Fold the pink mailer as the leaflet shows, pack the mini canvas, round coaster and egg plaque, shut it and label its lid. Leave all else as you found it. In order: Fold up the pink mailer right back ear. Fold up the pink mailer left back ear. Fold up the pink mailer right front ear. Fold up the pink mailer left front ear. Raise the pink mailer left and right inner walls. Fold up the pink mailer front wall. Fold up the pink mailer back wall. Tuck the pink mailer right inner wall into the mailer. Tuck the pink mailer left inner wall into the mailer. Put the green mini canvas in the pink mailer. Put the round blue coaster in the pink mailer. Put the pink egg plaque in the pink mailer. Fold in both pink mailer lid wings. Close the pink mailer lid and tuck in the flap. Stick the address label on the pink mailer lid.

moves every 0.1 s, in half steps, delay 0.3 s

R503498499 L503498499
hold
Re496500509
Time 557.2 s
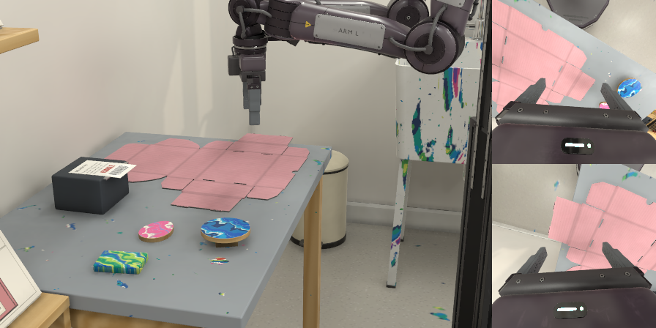C520 R503613683500600500510500400110e593560668 L501601601500600500510500400110e583558564

hold
Re490500515
hold
Re486500517
L502500497
R501498498e482500517
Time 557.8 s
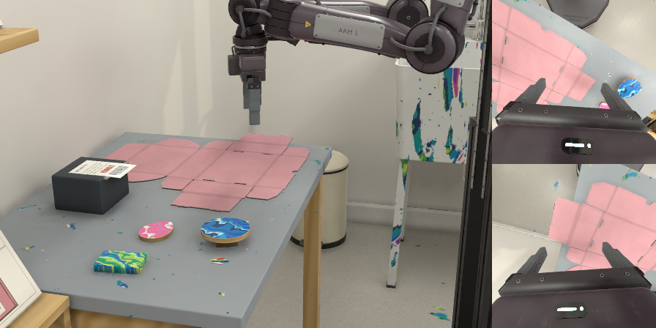C520 R503613683500600500510500400110e592560670 L501601602500600500510500400110e583558564

Re476500518
R501492498
R501464498e489496536
R503440499e489492553
R503456499 L503498499
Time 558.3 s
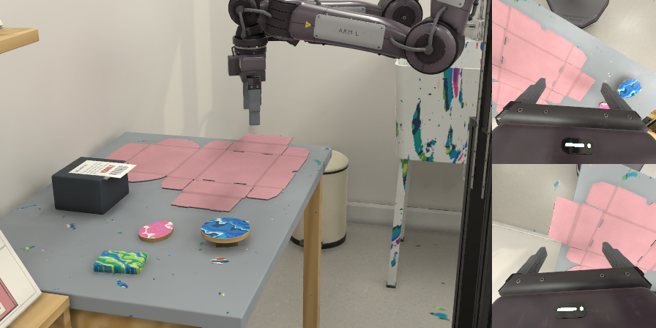C520 R503613683500600500510500400110e589560674 L501601601500600500510500400110e583558564

R504484498
hold
hold
hold
hold
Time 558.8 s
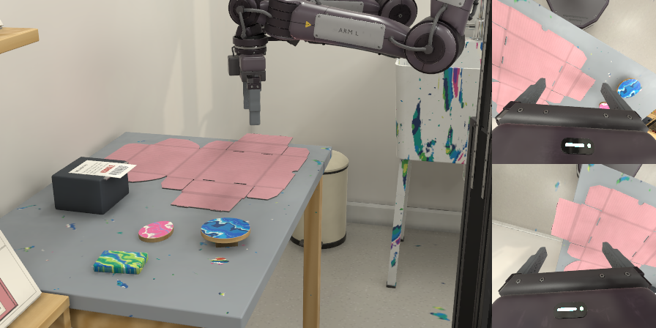C520 R503604683500600500510500400110e588559682 L501601602500600500510500400110e583558564

R504498498
R504496498
R504496498
hold
hold
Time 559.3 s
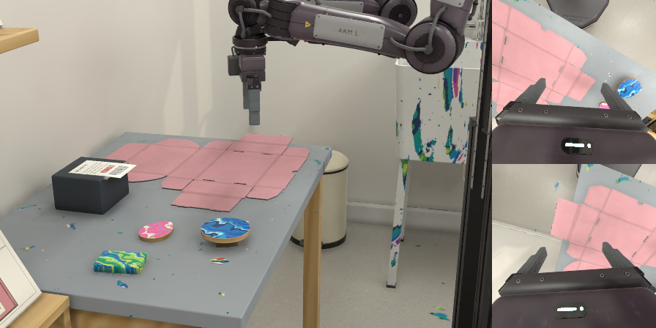C520 R504604683500600500510500400110e588559682 L501601602500600500510500400110e583558564

B500500499
B500502492
B501506478
B502511462
B503514449
B504517439
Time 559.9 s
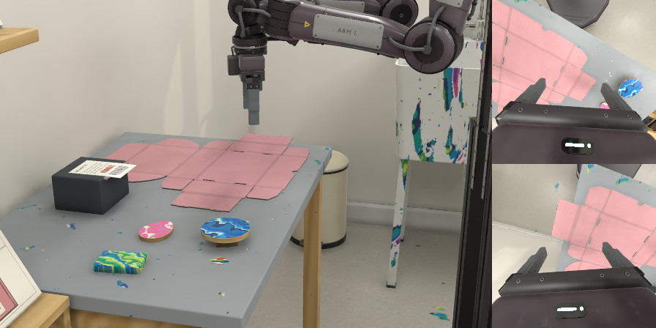C520 R505604684500600500508500400110e589559683 L501601603500600500508500400110e583558564

B504518433
B504519431
B504518434
B504517440
B503514449
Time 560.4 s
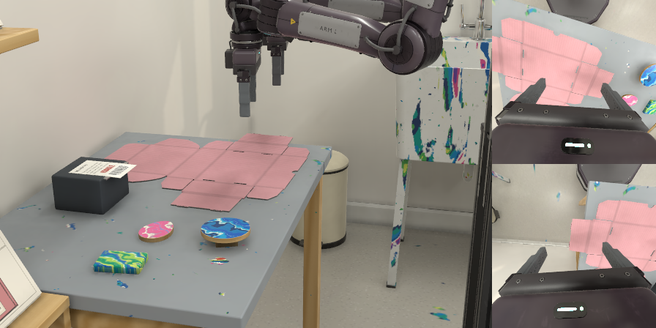C520 R519604695500600500489500401110e602559678 L500601616500600500489500401110e572558563

B503510461
B502506476
hold
hold
hold
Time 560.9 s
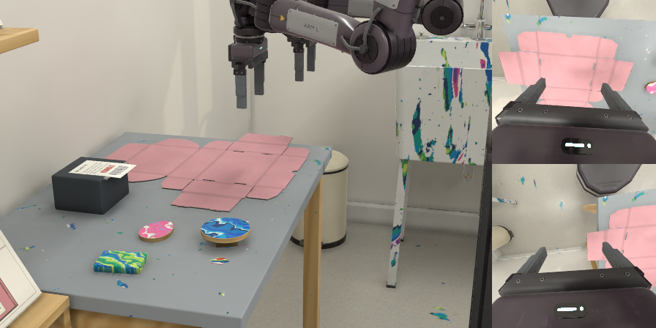C520 R537604704500600500468500405110e614559670 L501601631500600500468500405110e560558564

hold
hold
hold
hold
R501508498e497510501 L501508498e498508503
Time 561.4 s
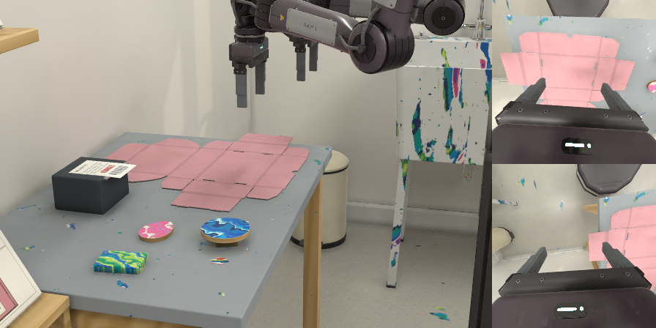C520 R538604705500600500467500406110e614559669 L502601633500600500466500406110e559558564

R501522498e497524501 L501522498e498522503
R502534497e497536501 L502534497e499536502
R501544498e495542497 L501544498e499540502
R501550498e493544493 L501552498e499542502
R499544497e495542497 L501544498e499540502
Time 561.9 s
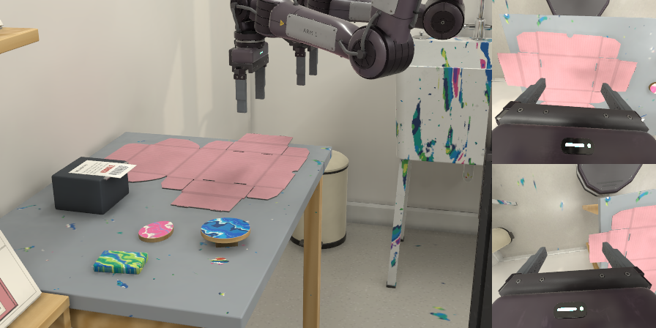C520 R538607705500600500467500406110e614561669 L501604633500600500467500406110e559560564

R501540498e496540499 L502540497e499540502
R502538497e497540501 L502538497e499540502
R502536497e498540503 L502538497e498540503
R501536498e496540502 L501538498e496540502
R501538498e496540499 L501538498e496540502
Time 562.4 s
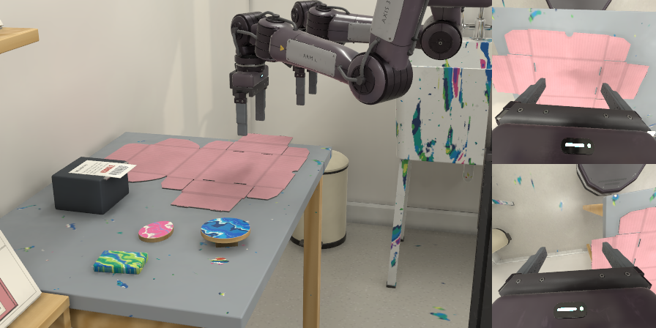C520 R538621705500600500466500406110e614573668 L501617633500600500466500406110e560572564

R501538498e497540501 L499538497e498540503
R501534498e497540505 L499534497e498540503
R501524498e500538512 L502524497e498538503
Re499522509 L501510498
hold
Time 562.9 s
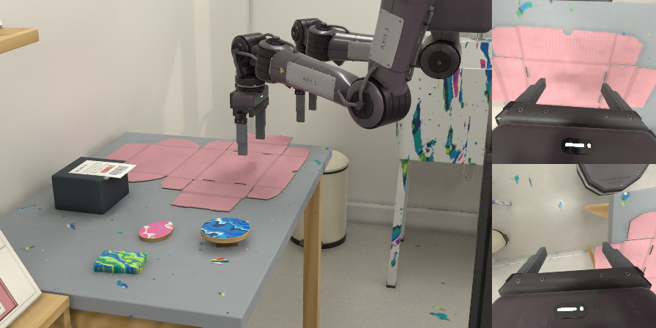C520 R538632705500600500467500406110e614584668 L501628633500600500466500406110e559583564

hold
hold
L502500497
hold
L498498503501500503500
